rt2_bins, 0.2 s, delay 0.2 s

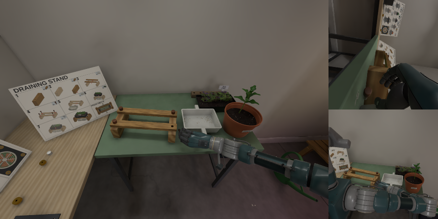R 525 -138 50, 84 35 -42, -26 93 25, 32, tips 15 23 124, 21 70 125, 4 71 125, -13 71 122, -27 73 109. Base. Head -3 43. Camera 135 -9 603, 73 -3 -68, -5 -100 0

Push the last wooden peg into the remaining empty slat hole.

0 132 130 120 128 128 128 168 128 128 128 128 128 128 128 128 128 128 128 128 128 128 128 128 128 128 128 128
